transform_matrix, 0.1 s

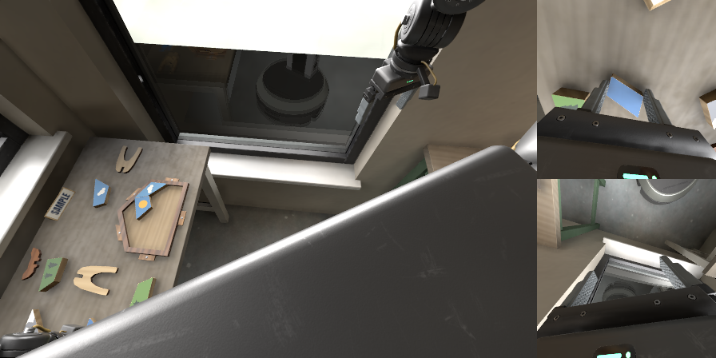R 390 -450 327, 0 0 -100, 0 100 0, 110. L 224 422 21, 0 0 -100, 56 83 0, 61. Base. Camera 109 -26 778, 43 -19 -88, -40 -92 0
right matrix: -1.000 0.001 0.000 0.390 0.001 1.000 0.000 -0.450 0.000 0.000 -1.000 0.327; gripper: 0.110
left matrix: -0.829 0.559 0.001 0.224 0.559 0.829 -0.002 0.422 -0.002 -0.001 -1.000 0.021; gripper: 0.061
base: 0.000 0.000 0.000

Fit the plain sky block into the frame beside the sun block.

left matrix: -0.830 0.558 0.002 0.224 0.558 0.830 -0.002 0.422 -0.003 0.000 -1.000 0.034; gripper: 0.051
